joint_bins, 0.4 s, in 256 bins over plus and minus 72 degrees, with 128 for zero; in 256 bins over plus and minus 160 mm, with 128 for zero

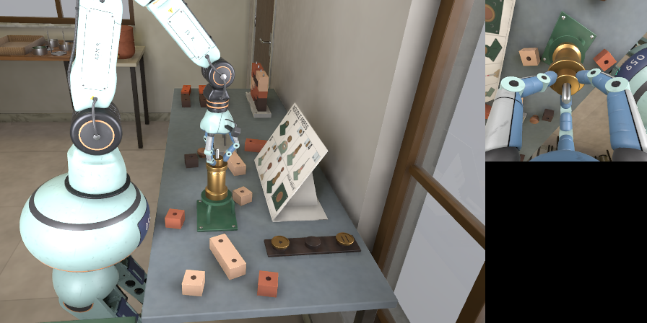R joints -12 -2 137 -3 38 -165, 286 61 209, 0 -1 -100, -100 0 0, 30, tips 0 -22 145, 20 12 146, -20 11 145. Torso joints 292. Base. Camera 236 -897 728, 11 87 -48, 99 -11 4

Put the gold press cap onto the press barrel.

128 130 129 128 126 128 28 128 128 128 128 128 128 128 128 128 128 128 128 128
